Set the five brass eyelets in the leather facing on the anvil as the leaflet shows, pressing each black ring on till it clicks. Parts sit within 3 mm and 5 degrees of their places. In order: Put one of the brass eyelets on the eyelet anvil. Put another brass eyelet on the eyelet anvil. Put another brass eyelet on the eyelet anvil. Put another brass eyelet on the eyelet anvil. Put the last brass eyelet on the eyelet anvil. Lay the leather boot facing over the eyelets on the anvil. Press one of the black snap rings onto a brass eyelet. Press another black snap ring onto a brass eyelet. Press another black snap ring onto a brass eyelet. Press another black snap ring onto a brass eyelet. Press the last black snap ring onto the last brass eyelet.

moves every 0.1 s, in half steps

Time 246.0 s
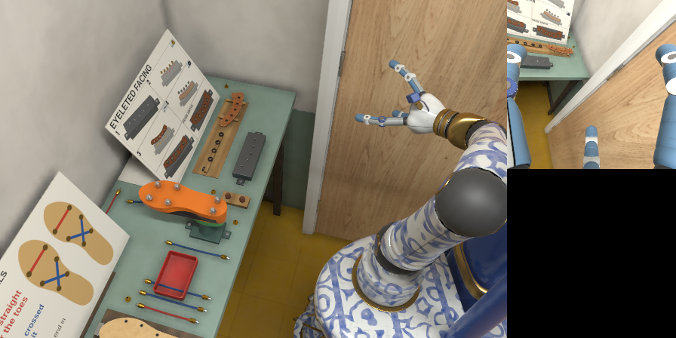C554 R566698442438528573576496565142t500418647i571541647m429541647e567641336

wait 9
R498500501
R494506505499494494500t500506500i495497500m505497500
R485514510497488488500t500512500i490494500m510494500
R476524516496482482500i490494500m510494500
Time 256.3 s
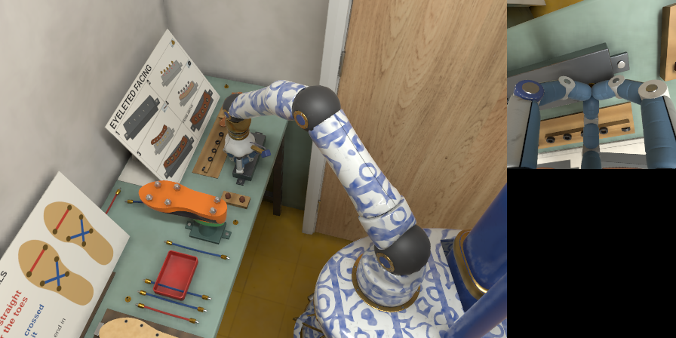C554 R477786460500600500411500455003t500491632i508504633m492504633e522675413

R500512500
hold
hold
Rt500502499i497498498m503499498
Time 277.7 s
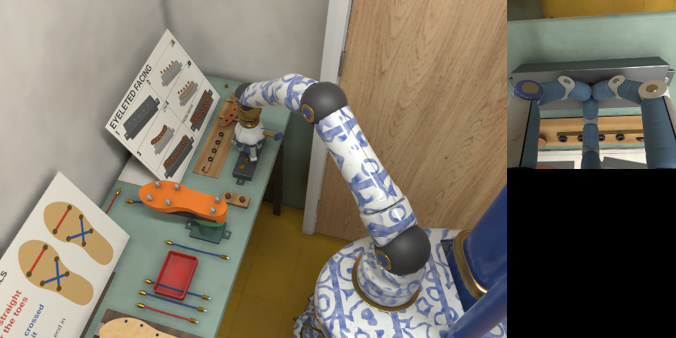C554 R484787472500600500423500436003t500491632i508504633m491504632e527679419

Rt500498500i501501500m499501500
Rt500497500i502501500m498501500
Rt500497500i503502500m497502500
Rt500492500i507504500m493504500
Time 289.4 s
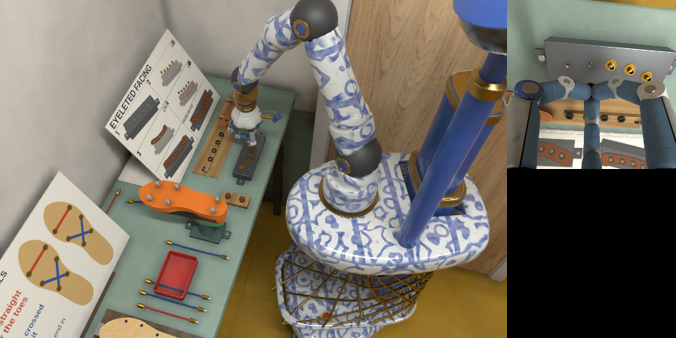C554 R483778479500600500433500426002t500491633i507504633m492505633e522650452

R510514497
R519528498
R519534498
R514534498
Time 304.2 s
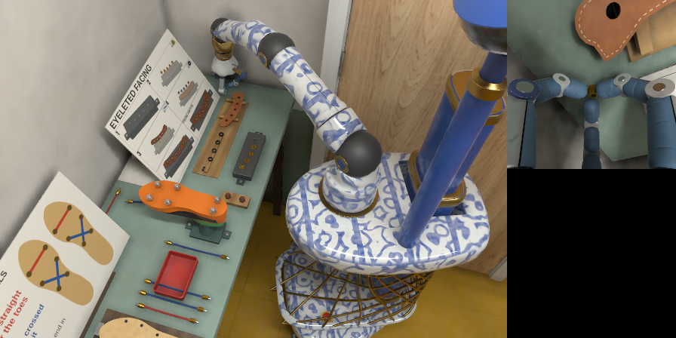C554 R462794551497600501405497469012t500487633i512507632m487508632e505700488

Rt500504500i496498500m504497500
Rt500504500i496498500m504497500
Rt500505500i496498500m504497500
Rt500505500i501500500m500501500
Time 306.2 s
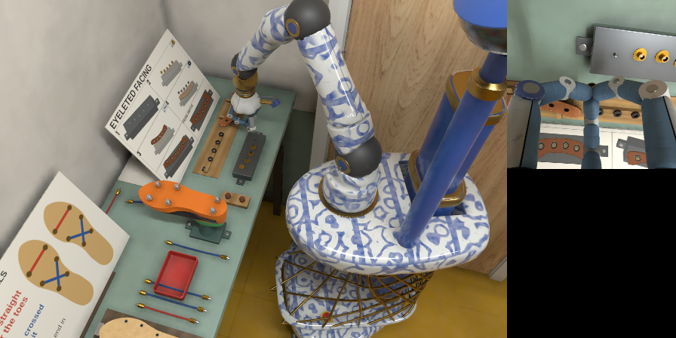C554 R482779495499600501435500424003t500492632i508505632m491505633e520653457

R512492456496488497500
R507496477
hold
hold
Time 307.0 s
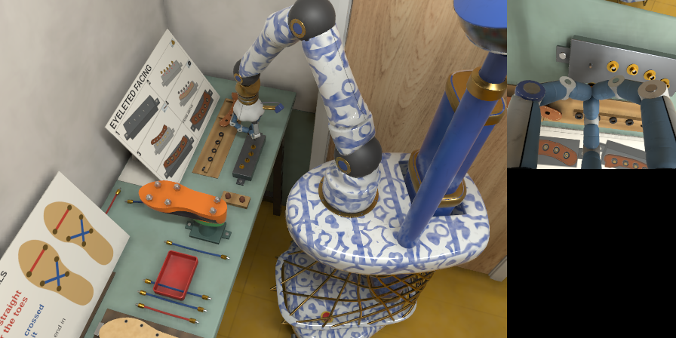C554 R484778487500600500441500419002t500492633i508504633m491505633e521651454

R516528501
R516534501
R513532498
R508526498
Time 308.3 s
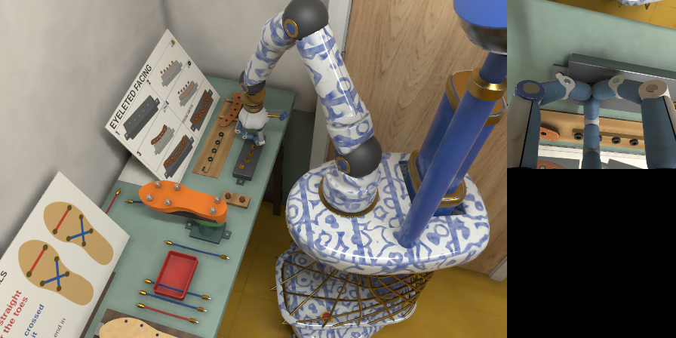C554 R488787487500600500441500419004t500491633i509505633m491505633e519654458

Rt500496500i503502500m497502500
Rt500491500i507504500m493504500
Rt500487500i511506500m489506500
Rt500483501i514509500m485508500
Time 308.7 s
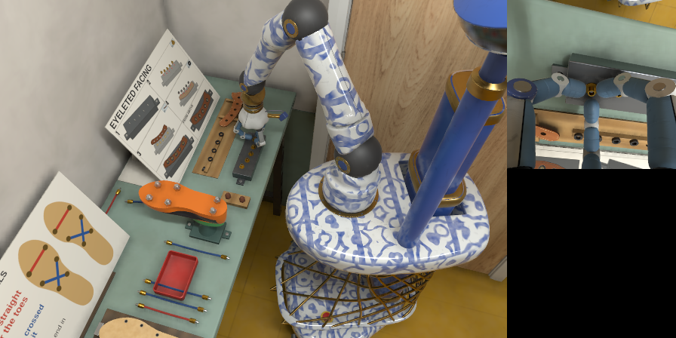C554 R488787487500600500441500419019t500482633i515508633m485509633e519654458

Rt500485501i513508501m487507501
Rt500491500i509506500
hold
hold
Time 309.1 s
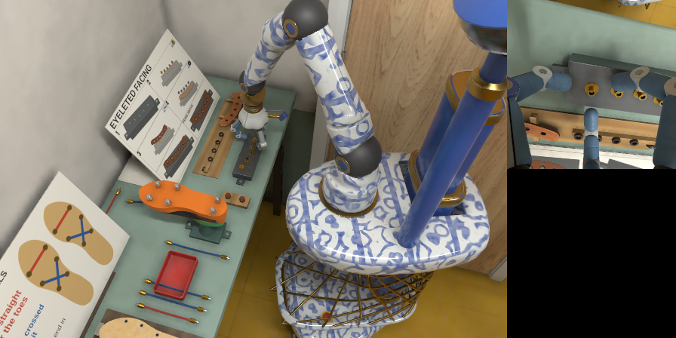C554 R488787487500600500441500419048t500468633i528516633m472516633e519654458

hold
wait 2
R496490506
R492472515500504500500
R478464537499510498500
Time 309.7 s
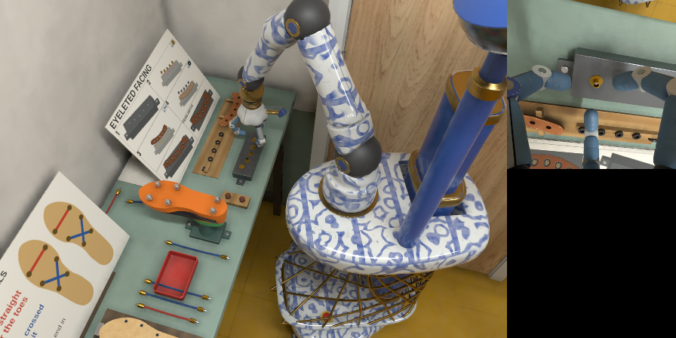C554 R487785488500600500440500420049t500468633i528516633m472516634e520654458

R462472569499516498500
R449486593498520496500
R447494603501520497500
R448498600501518497500
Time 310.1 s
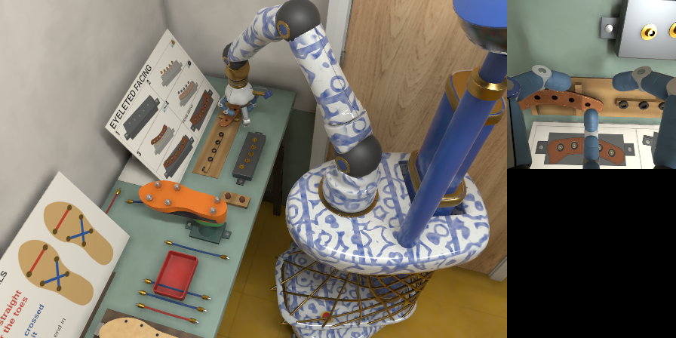C554 R478781505502600499430501428049t500468633i528516633m472516634e515660464

R448498596501516497500e462558541
R454498584502512499500e467554533
R465496561503508501500e478540524
R480496536501506502500
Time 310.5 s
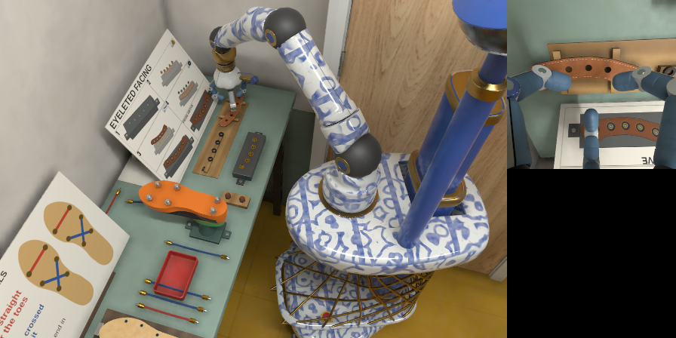C554 R468780523503600499424502435049t500468633i528516633m472516634e509670471

R493498517
hold
R500498500
hold
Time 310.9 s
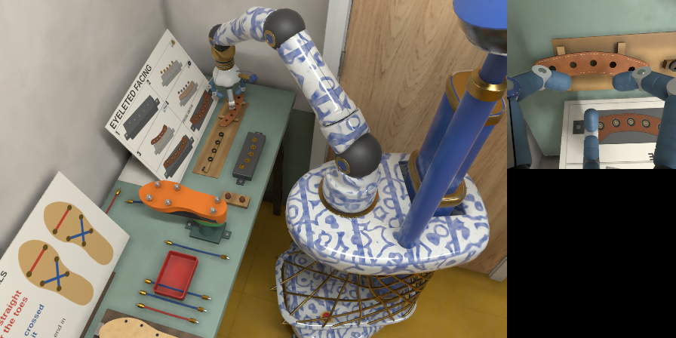C554 R467780524503600499423501436049t500468633i528516633m472516634e509672473

R507510497
R522528490
R527542487
R525546488
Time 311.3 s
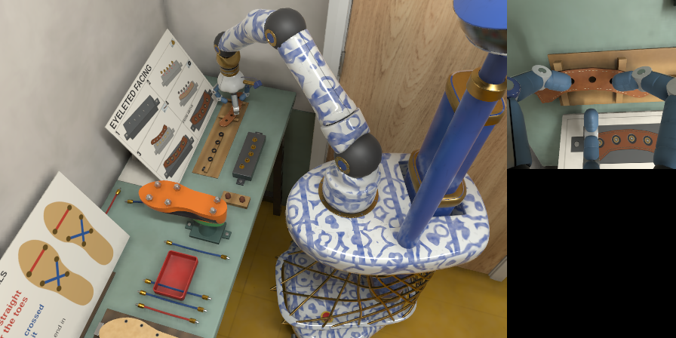C554 R471785522503600499423501436049t500468633i528516633m472516634e509672473

R516542492
R507534497
R502522499
hold
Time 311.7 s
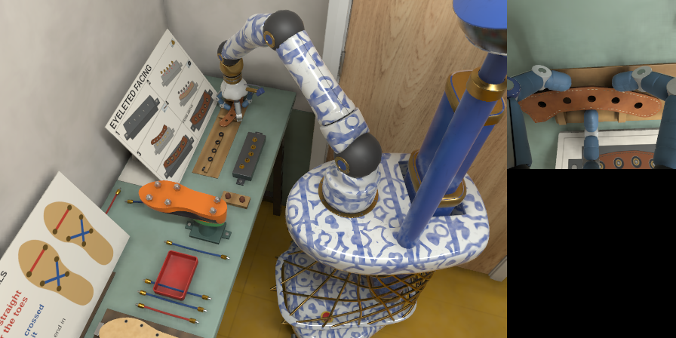C554 R473792521503600499423501436049t500468633i528516632m472516634e508674475

hold
Ri500500501
hold
Rt500505499i496497500m504498499
hold
Ri496497500
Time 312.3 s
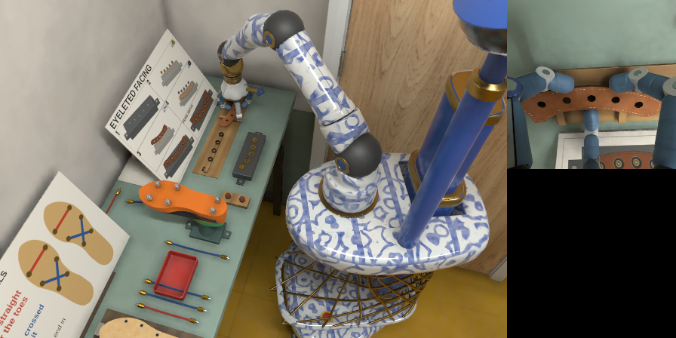C554 R473792521503600499423501436042t500472633i525514633m475514633e509675475

Rt500502500i496498500m505497500
R500500500t500502500i499500500m501500500
Rt500504499i497499498m504498498
Rt500505498i496498497m505497496
hold
R501490497m505497498
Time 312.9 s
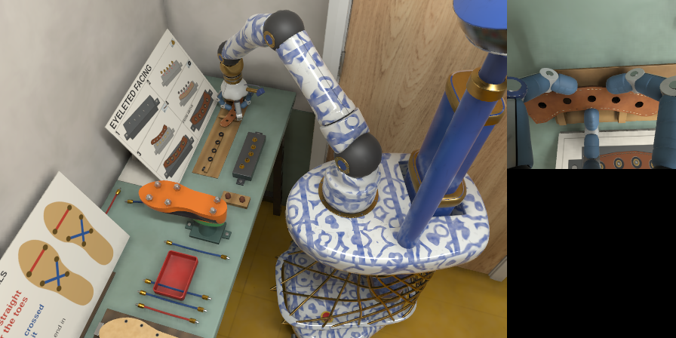C554 R473792521503600499423501436037t500475632i523513632m476514632e508675475

R501470493
R501456471
R505454437
R508460412
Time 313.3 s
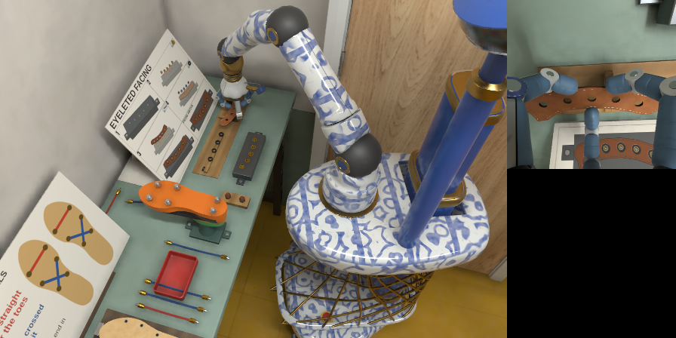C554 R473785515503600499423501436036t500475632i523512631m476514632e511667469

R511466399
R512474396
R511480395
R512488396
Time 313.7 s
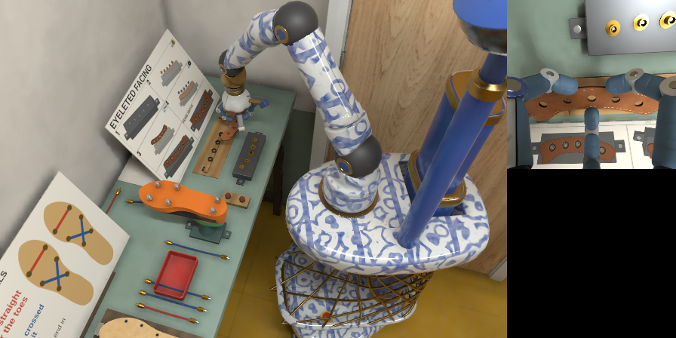C554 R476779494503600499423502436036t500475632i523512631m476514633e514656457

R511494399499502498500
R508500416
R506502439
R505502464
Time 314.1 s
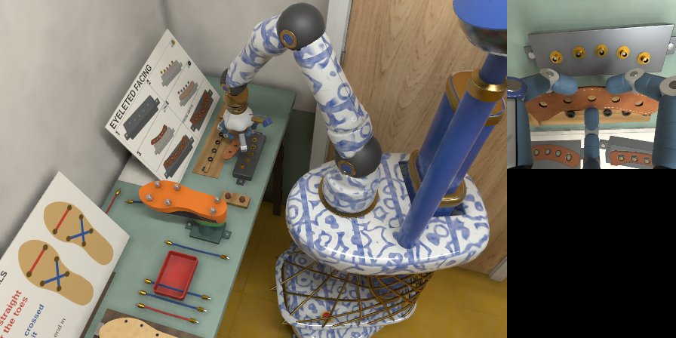C554 R478779477503600500423502437036t500475632i523512631m476514633e516651448

hold
R500500496
hold
hold
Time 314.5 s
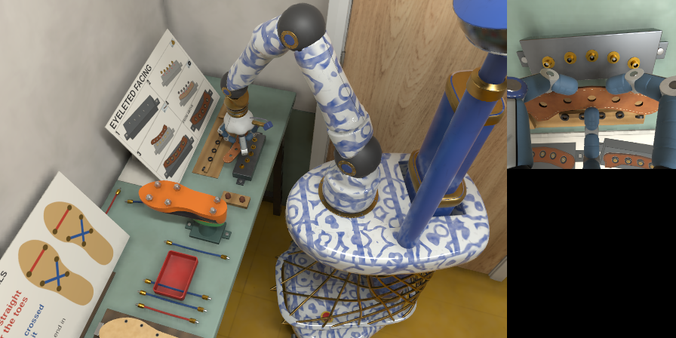C554 R478779475503600499423502437036t500475632i523512631m476514633e516651447

R511508495501500502500
R524516491503502505500
R533520486504504509500
R537524484503504510500
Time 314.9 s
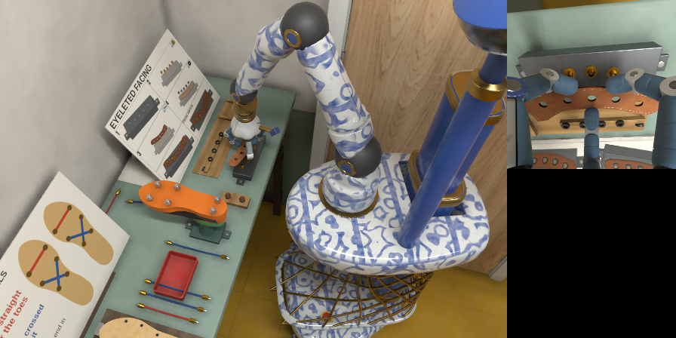C554 R483782473499600501421500438036t500475632i523512631m476514633e517650447

R528524489
R517522494502500504500
hold
R502504499
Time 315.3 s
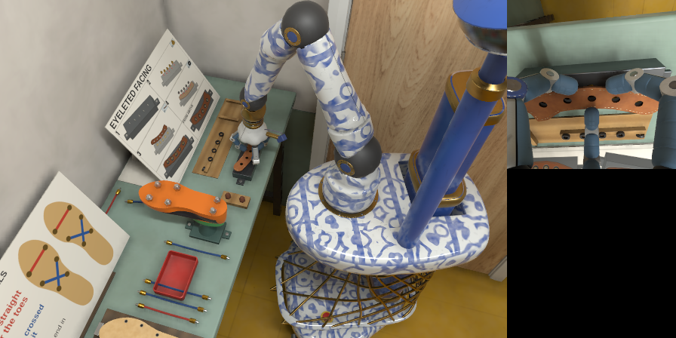C554 R486786472496600502421498438036t500475632i523512631m476514633e518650448

hold
hold
R500502500
R501506502
R501510502501500502500
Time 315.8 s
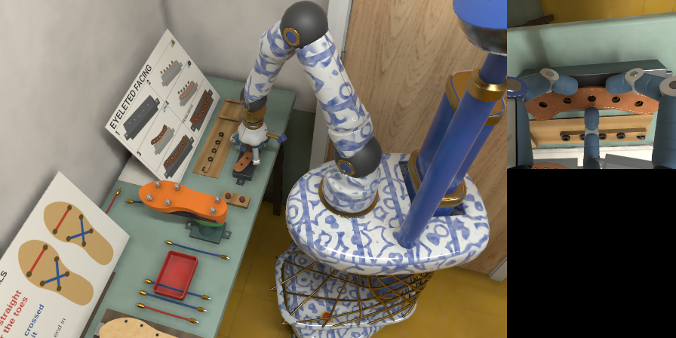C554 R486787472497600502421499438036t500475632i523512631m476514633e517651449

R500510500
hold
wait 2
Rt500501500i498500500m502499499
Rt500501500i499500500m501500500
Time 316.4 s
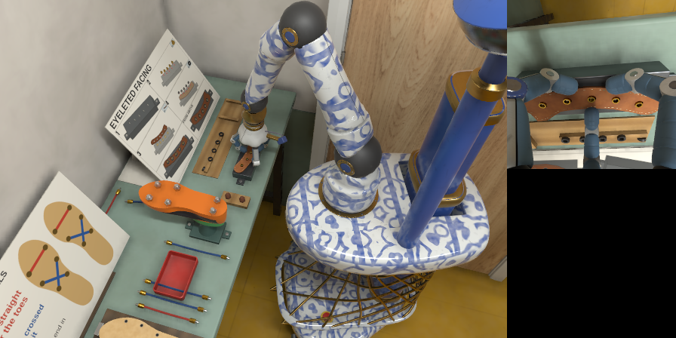C554 R486788472496600502421498438036t500475632i523512631m476514633e517651449

Rt500499500i501501500m499501500
Rt500498500i502501500m498501500
Rt500497500i503501500m497501500
Rt500496500i503502500m497501500
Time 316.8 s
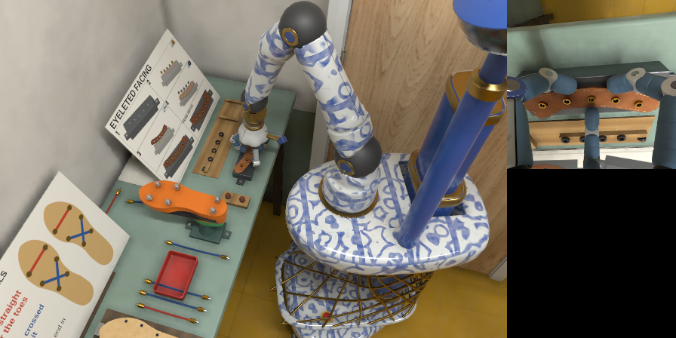C554 R486788472496600502421498438040t500473632i524513632m475515633e517651449

Rt500495501i504502501m497502501
Rt500495502i503503502m498501501
hold
hold
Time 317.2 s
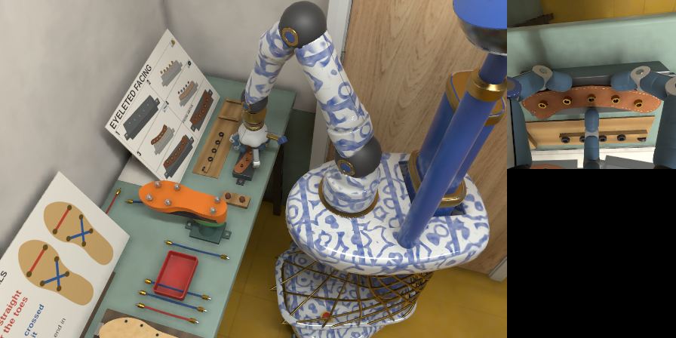C554 R486788472496600502421498438049t500468634i528516633m472516634e517651449

hold
hold
R500492500
R496476502
R483464502498502496500
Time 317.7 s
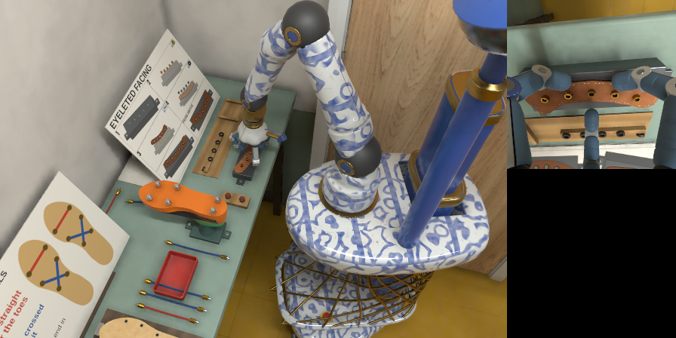C554 R486785472496600502421498439049t500468634i528516633m472516634e518650448

R463460502497502495500
R455466504497502495500
R461476503497502495500
R477488502
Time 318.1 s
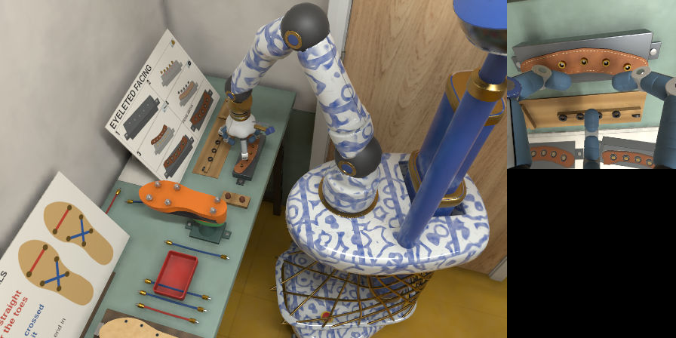C554 R479779472500600501420500440049t500468634i528516633m472516634e517649445

R489496501
hold
R500500500
hold
R492500511500496500500t500506499i496497499m504497499
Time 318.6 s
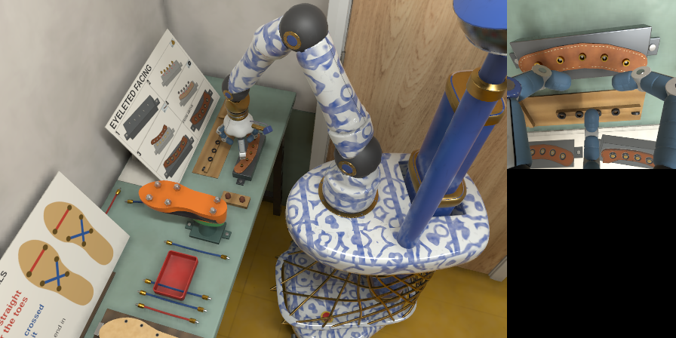C554 R477779472500600500420500440049t500468634i528516633m472516634e517650445

R479496526500490500500t500511499i491495499m509495499
R460498546500484500500t500511499i490495499m510494499
R444502564500476500500i495497499m505497499
R436510575500472500500t500504500i496497500m505497500
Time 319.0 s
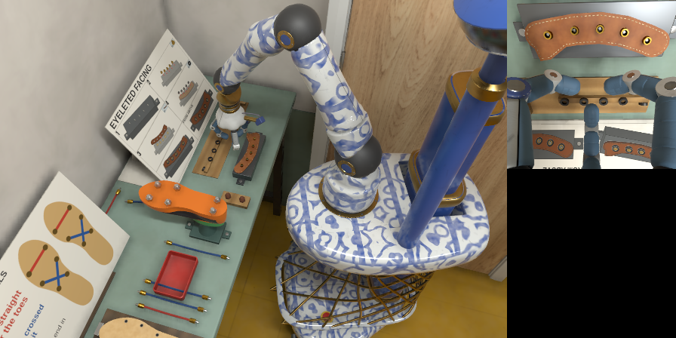C554 R470779481500600500428500431029t500479633i520511632m480511633e513654450

R436518575500474500500t500502498i497498498m503498498
R445520562501478502500t500508494i488493492m512493492
R461518543501484502500t500500499i498499499m502499499
R477512526501490502500t500505497i491495495m509495495
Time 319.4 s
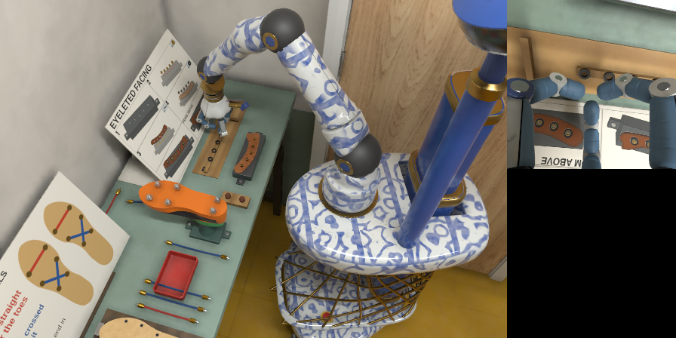C554 R459782494501600500439500420013t500484629i512507628m488507628e506663460

Rt500496503i505503504m495503504
Ri504503504
hold
R500500500
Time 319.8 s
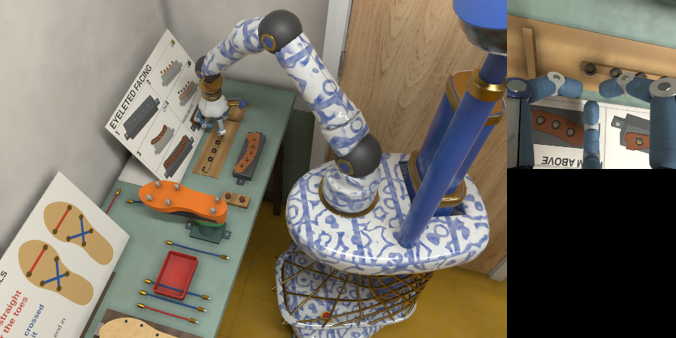C554 R457783495500600500441500419021t500481632i516509632m484509632e506664461

R504510500t500500501
R514526502
R519538502
R513538500
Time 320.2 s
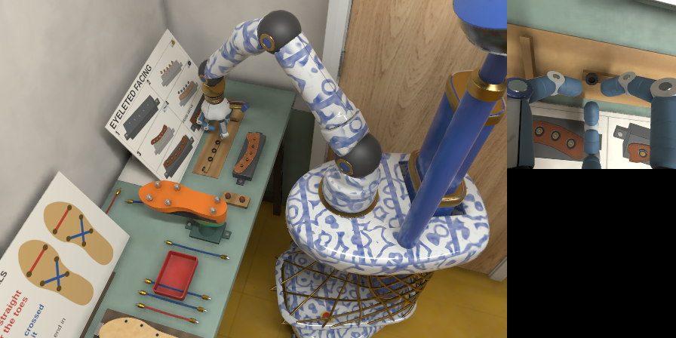C554 R459786495500600500441500419023t500481633i517510633m483510632e505666462

R504526500
R500512500
R500502500
hold
hold
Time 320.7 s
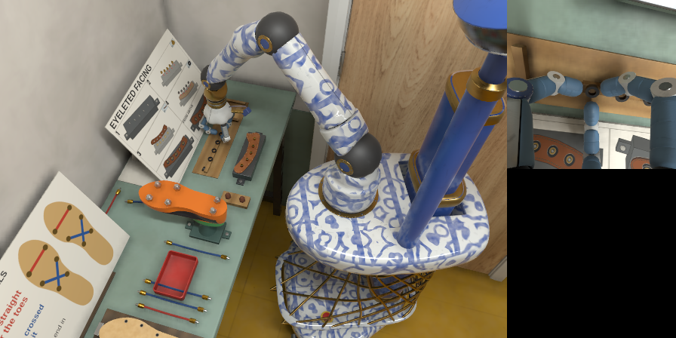C554 R460791495500600500441500419023t500481633i517510633m483510632e504667463

hold
Rt500503500i497498500m502499501
Rt500505500i496497500m504498501
Rt500505500i495497500
Rt500505500i495497500m505497500
Rt500504500i495497500m505497500
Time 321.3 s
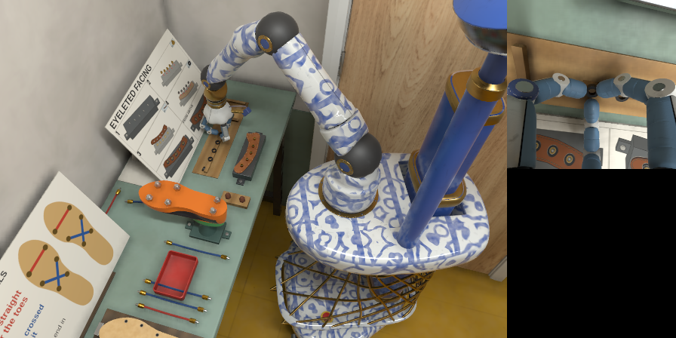C554 R460791495500600500441500419013t500486633i512507633m487508633e504667463

Rt500504500i495497500m505497500
Rt500502500i498499500m503498500
Rt500502498i497498497m503498497
Rt500504496i494496494m506496494
Rt500506495i492495493m508495493
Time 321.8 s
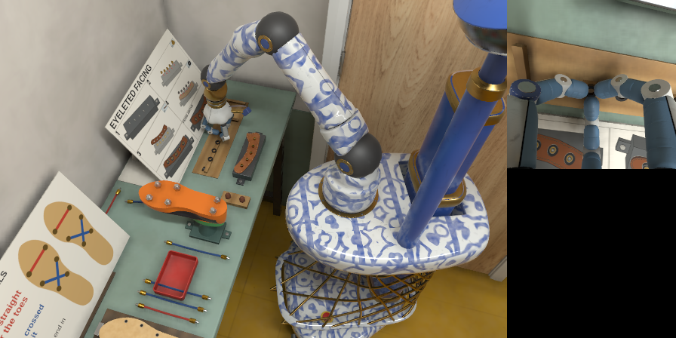C554 R460791495500600500441500419009t500487633i511506633m489506634e504667463

R502498499
R507484497m508496494
R517470494
R540460485
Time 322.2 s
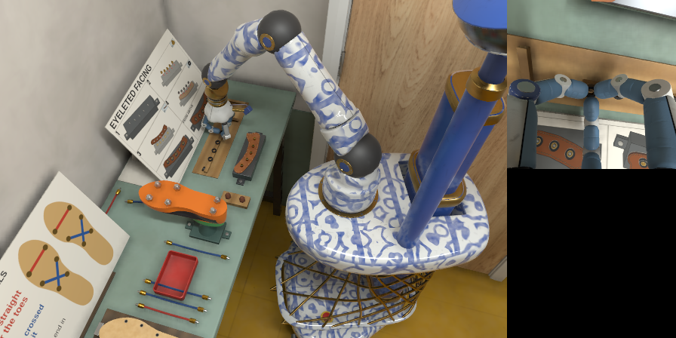C554 R462788495500600500441500419009t500487633i511506633m489506633e506665462

R561460479500498500500
R576464474
R583470474
R583478474
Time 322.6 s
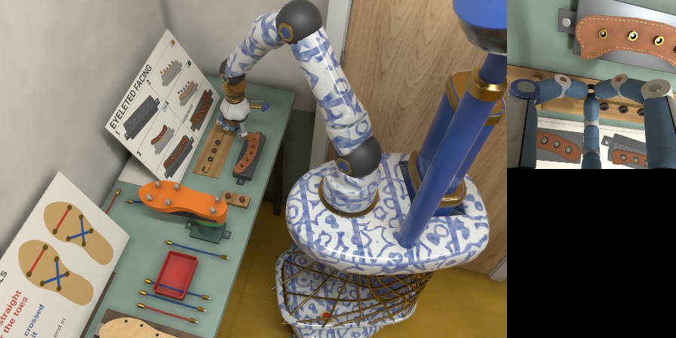C554 R476781490499600501441500419009t500487633i511506633m489506633e517655457

R573488476
R549500483
R529510491
R512510497
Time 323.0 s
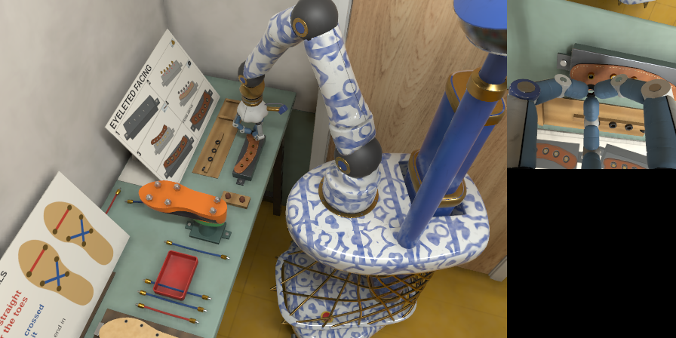C554 R487780486499600500441500419009t500487633i511506633m489506633e523651454

hold
hold
hold
R498516501
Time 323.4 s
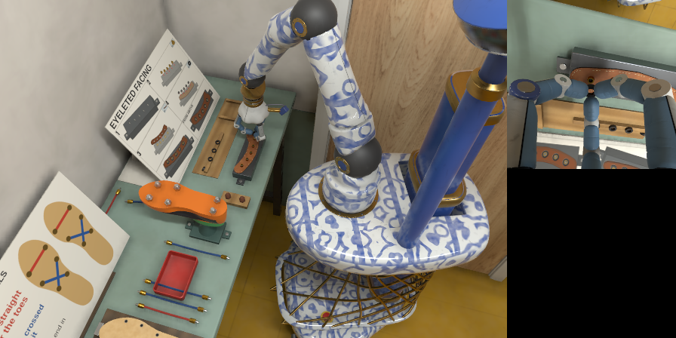C554 R488781486500600500441500419009t500487633i511506633m489506633e523651455

R498530501
R498530501
R500518500
R500508500
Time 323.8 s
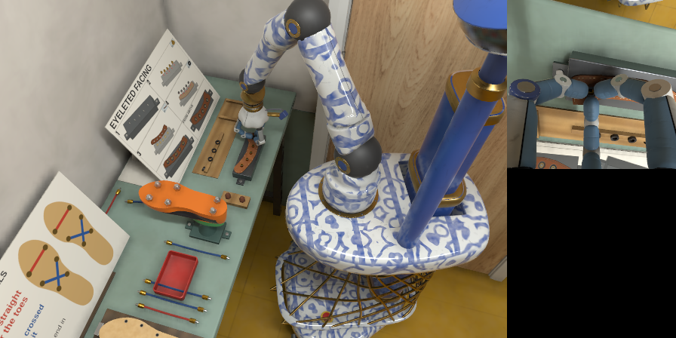C554 R488786486500600500441500419009t500487633i511506633m489506633e520654458

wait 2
R500500500
R500502500t500508494i490494492m510494492
R500508500t500513490i484491486m516491486
R500514500t500517487i479488481m521488481
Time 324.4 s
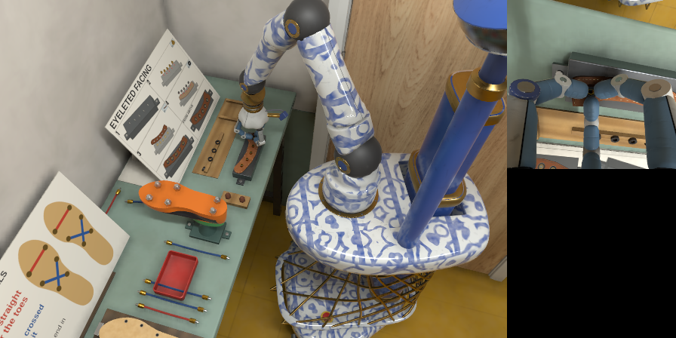C554 R488787486500600500441500419010t500487633i511506633m489506633e519654458

R500520500i479488481m521488481
R499526498
Ri479488481m521488481
R499522498t500516488
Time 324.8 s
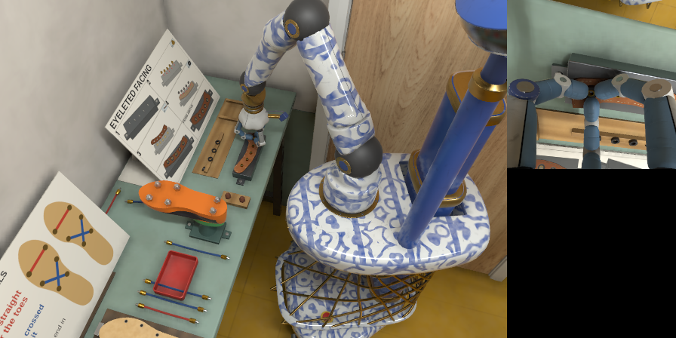C554 R488787486500600501441500419010t500487632i511506632m488507632e519655458

R499510498
R499500498
R500496500
R500494500
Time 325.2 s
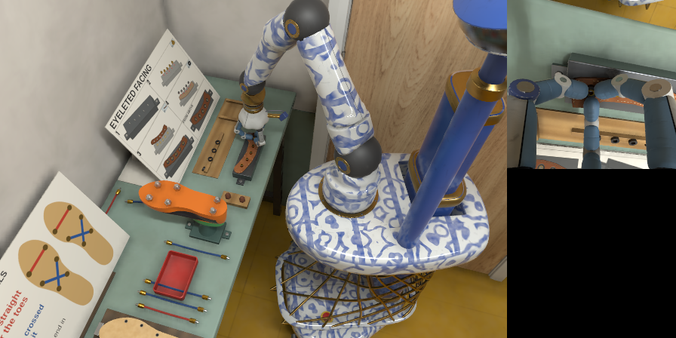C554 R488787486500600500441500419010t500487632i511506633m489507633e519654458

R500494500
hold
hold
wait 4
Rt500511492i485491488m515491488
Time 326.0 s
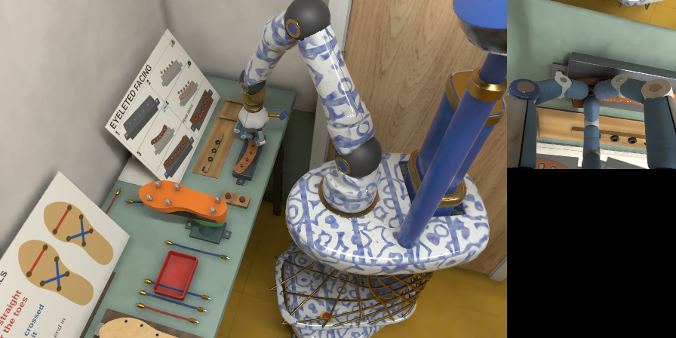C554 R488786486500600500441500419010t500487633i511506633m489507633e520654458

R500502500t500503499i496498498m504498498
Rt500499500i501500500m499500500
R497498499t500498500i501501500m499501500
R493484499t500497500i502501500m498501500
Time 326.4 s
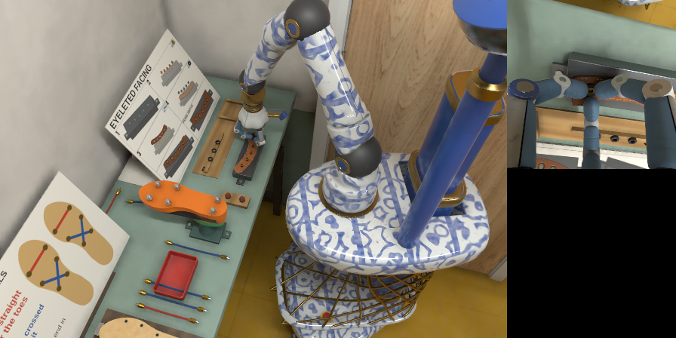C554 R488786486500600500441500419011t500486633i511506633m488507633e519654458

R483470502500502500500t500496500i504503500m496502500e499488480
R455470504500504500500t500495500i505503500m495503500
R426478502500508500500
R408490502500508500500
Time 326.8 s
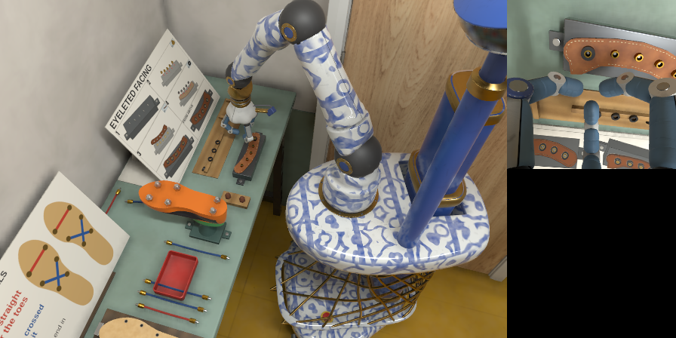C554 R476781487500600500438500421022t500481633i516509633m484509633e517653455

R406498503500508500500
R410506503500508500500
R417510502500508500500
R438510501501506502500
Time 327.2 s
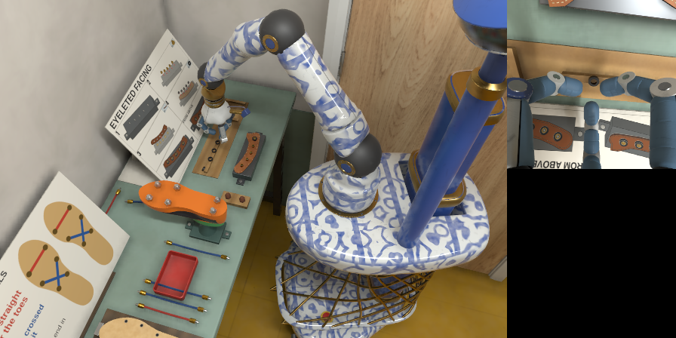C554 R459782487501600500434501425023t500481633i516509633m483510633e506660455

R459508502501504502500
R480506501
hold
hold
